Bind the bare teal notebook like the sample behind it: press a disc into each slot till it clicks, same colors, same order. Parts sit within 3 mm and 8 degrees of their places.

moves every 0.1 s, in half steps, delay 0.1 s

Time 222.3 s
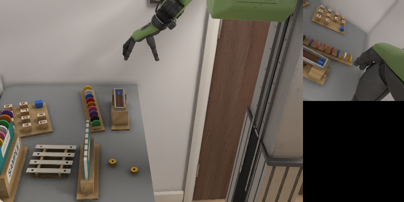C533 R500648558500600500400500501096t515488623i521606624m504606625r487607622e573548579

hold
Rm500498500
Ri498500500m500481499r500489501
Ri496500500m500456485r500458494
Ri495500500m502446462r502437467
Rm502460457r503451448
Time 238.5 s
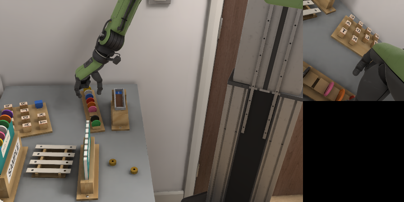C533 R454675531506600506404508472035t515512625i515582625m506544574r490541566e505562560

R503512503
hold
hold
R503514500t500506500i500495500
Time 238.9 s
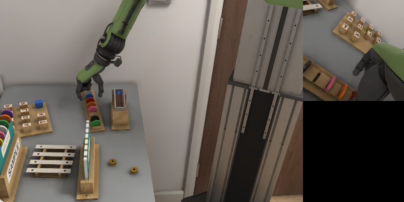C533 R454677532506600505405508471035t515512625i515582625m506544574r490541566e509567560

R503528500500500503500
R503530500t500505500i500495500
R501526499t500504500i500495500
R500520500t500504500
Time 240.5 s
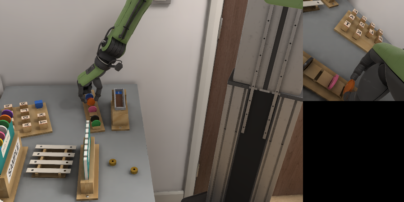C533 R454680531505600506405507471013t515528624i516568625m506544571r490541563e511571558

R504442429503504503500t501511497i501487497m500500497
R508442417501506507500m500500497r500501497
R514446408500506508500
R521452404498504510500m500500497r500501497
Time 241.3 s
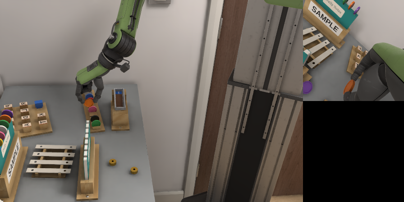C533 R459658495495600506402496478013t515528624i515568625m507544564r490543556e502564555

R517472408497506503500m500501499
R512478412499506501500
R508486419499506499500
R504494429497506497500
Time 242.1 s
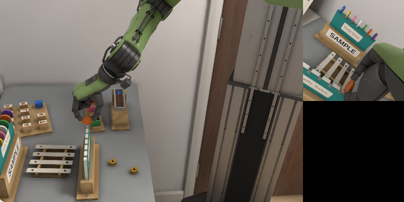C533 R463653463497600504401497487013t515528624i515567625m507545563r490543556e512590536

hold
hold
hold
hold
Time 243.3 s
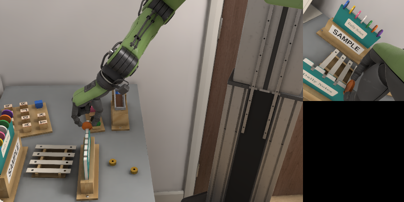C533 R462658463499600504401499487013t515528624i515567625m507545563r490543556e513592533

R501500501
hold
Rt501514497i502485496
R500504500t501518495i503481494
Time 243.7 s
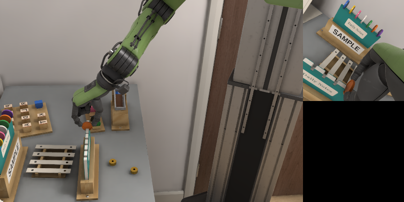C533 R463658463499600504401499487013t515528624i515567625m507545563r490543556e513592533

R499508501500500500500
R499510501t502520494i503480494
R497512503
R496512501501500499500
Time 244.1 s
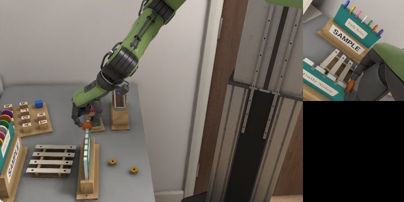C533 R462658463499600503401499487013t515528624i516567625m507545563r490543556e513592533

hold
R497512503
R497510503
R500500503500502500500
R501490501
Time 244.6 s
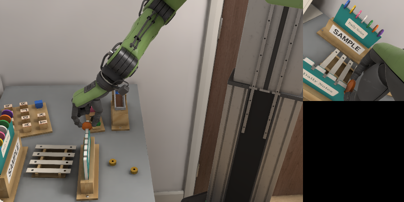C533 R462658463499600504401499487013t515528624i516567625m507545563r490543556e513593533

R501490501
hold
R503496500500498500500t502515496i501486496
Rt501508498i500492497m500500501r500500501
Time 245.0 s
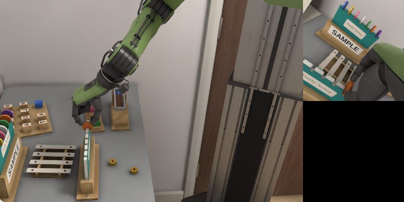C533 R463656463498600504401499487010t515530624i516564625m507545563r490543556e513592534

R499502499500500500500t501503500i500496499m500499503r500499502
R497504500i501497499m500500502
R499510501t500501500i500499500m500500499r500500499
R500516500500500497500t500500499i500501500
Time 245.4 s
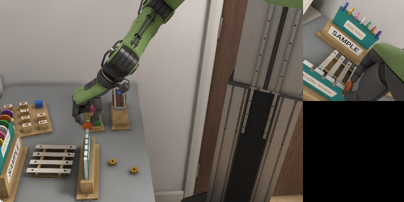C533 R463656463498600504401498487009t515530624i515564625m507544565r490542558e513592534

R500516500t500499499i500501500
R497516503t501497500i501501500
Rt501496500i500502500
Rt501495500i500503500m500499505r500499505
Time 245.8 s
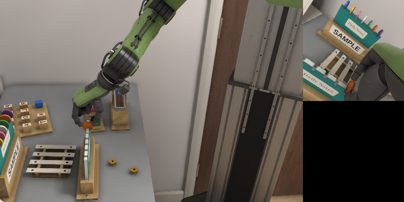C533 R463658463499600504401499487014t515527624i515569625m507545563r490542556e514593533

Rt501495500i500503500m500500506r500498506
Rm500500506r500498506
Rt500499500i500500501m500500506r500499505
Ri499500500m500499505r500500504
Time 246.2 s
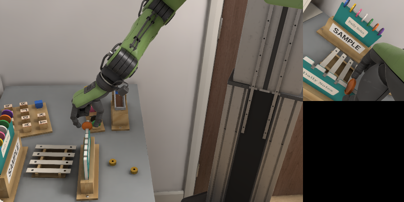C533 R462659464499600504401500487022t516521624i515572625m507544569r490540562e514593533

Rt499504501i500495500
R500498500i500494500
Rt499504500
Rt500501500i500499500
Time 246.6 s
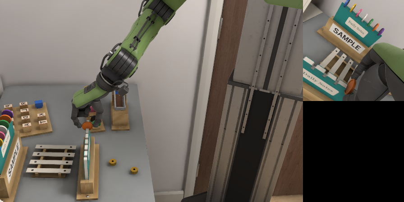C533 R462659463499600504401500487017t515524625i515569626m507543574r490540566e514593533

R501498499t501507498i501493498r500500499
R501492499t501513497i502487496m500500497r500500497
Rt501517496i502484495
R500494500500500500500m500500497r500500497
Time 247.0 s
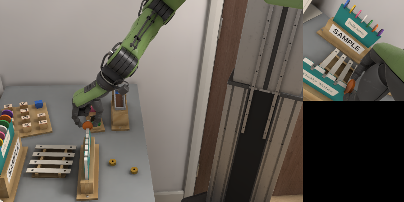C533 R463658463499600504401499487015t515525624i515567625m507543572r490540564e514592533

Ri502485496m500500497r500500497
R501498501m500500497
R501500501500500500500t501515496r500500497
R500502500t501507498i501493498r500500499
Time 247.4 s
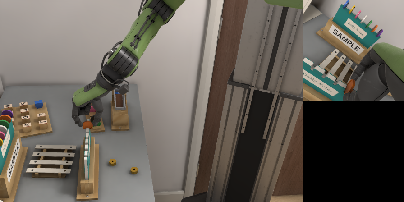C533 R463658463499600504401499487014t515526624i515567625m507543568r490540561e513592533

R500506500t500499500i499500500m500500502r500500502
Rt500498500i500501500r500500502
Rt500497500i500503500
R500490500t500497500i500503500
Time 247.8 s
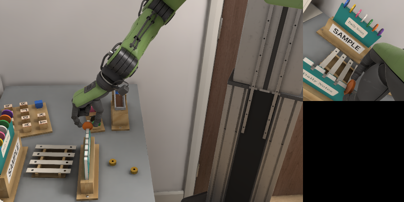C533 R463658463499600504401499487017t515523624i515569625m507543570r490540561e514593533

R500478500500500503500t500492500i500508500m500500501r500500502
R501480518501498504500t500490500i500511500m500500503r500500503
R502496542501496504500r500500503
R502516568500492503500m499501503r500500502
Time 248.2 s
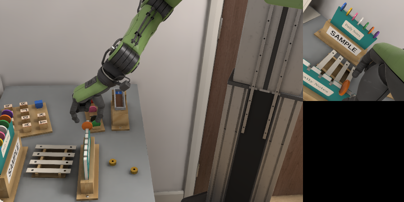C533 R463655466497600504401497486031t515515624i515579625m507543572r490540564e512590536

R499530585501490501500r500500502
R498540595501490499500
R499546596500490494500
R499554593500490492500
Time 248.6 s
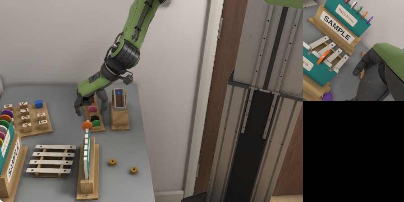C533 R462662485496600505402498479035t515512624i515581625m506544574r490540566e510580548

R500562589500490492500
R503560572500492492500
R505550548497494494500
R504532524496496496500
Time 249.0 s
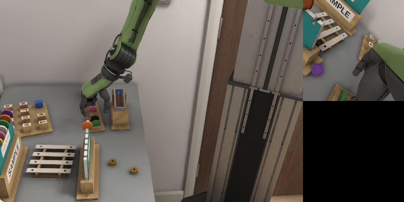C533 R463675502503600504404504473035t515512624i515581625m506544574r490540566e511575555

hold
R500502500
hold
Rt500501500i500499500
R499508499t500506500i500495500
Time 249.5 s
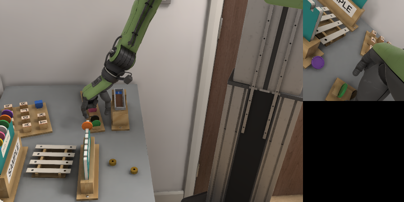C533 R463677504504600503404504471035t515512624i515581625m506544574r490540566e513577555

R497522497
R497530497i500495500
R499528499t500504500i500495500
R499522499t500504500i500495500
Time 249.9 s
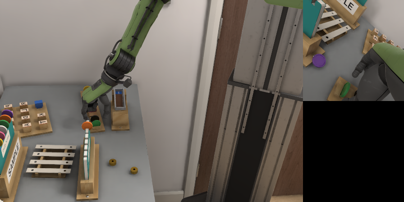C533 R463681503504600503404504471028t515517624i515576625m506544574r490540566e515581553

R500514500t500504500i500495500
R500508500t500504500i500495500
Rt500504500i500495500
Rt500504500i500495500
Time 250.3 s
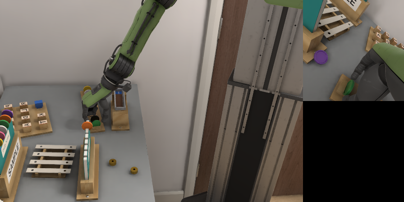C533 R463685503504600503404505471020t515522624i515571625m506544574r490540566e517584551

Rt500504500i500495500
Rt500502500i500499500
Rt500504499i500495499r500500499
Rt500509498i501490497m500500497r500500497
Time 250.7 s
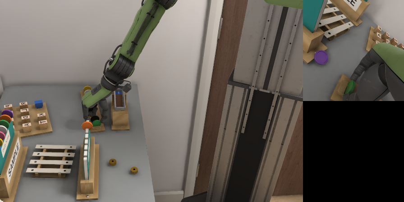C533 R463685503504600503404505471016t515525625i515568626m506544574r490540566e517584551

Rt501513497i502486496
R500488500m500500497r500500497
R500470500t501513497m500500497r500500497
R506452489m500500497
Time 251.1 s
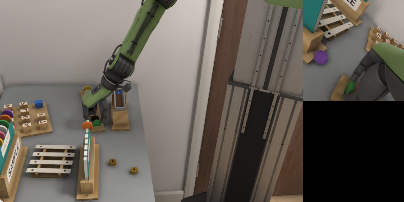C533 R463684503504600503404505471014t515526624i516565625m506544571r490540563e517583551

R514444469499500501500m500500497r500500497
R522438448499502501500
R530436434497504503500m500500497r500501497
R535436424497506503500
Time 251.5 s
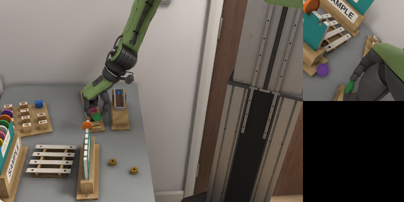C533 R465673497503600502404503472014t515526624i516565625m506544567r490541559e512576555

R533436420499506504500m500500497r500501498
R531440417499506504500
R525444414497508503500i501488497m500501498r500501499
R512454415497508503500
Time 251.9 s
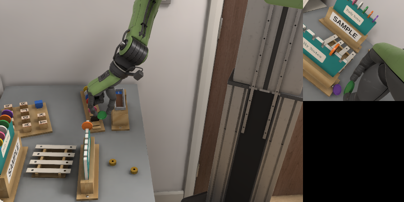C533 R471659480500600500403500476014t515526624i516565625m506544564r490542557e511578552

R500464419499508501500
R484480432500508500500
R467494446501508501500
R459506461503506500500
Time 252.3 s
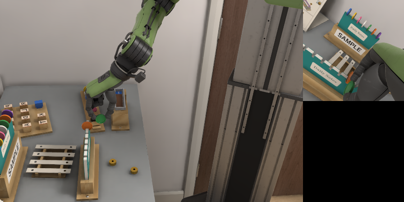C533 R471651463499600499402498483014t515526624i515565625m506545563r490543556e514589540

R461512477503506500500
R472510488503506500500
R487504496
hold
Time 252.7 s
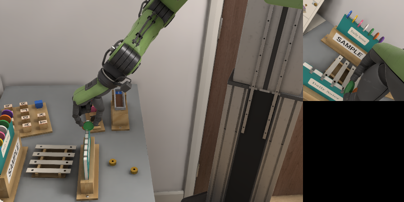C533 R464653457499600502401499487014t515526624i515565625m506545563r490543556e513594530

hold
hold
R499502501
R497508500501502499500
